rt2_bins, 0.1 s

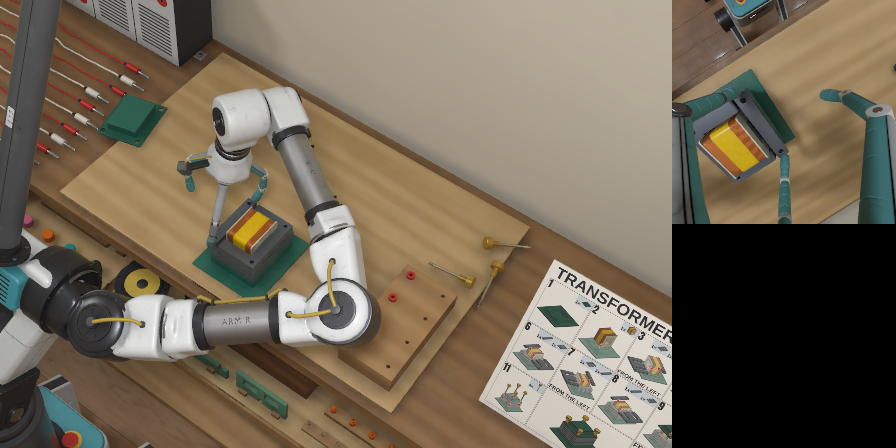R 472 -150 897, 0 19 -98, 86 50 10, 127, tips 0 -73 199, 55 32 201, -63 38 199. Base. Camera -334 -905 2343, 51 31 -80, 59 -80 6

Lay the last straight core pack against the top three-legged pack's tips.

0 128 127 128 128 128 128 91 128 125 127 128 128 128 126 132 127 128 128 128
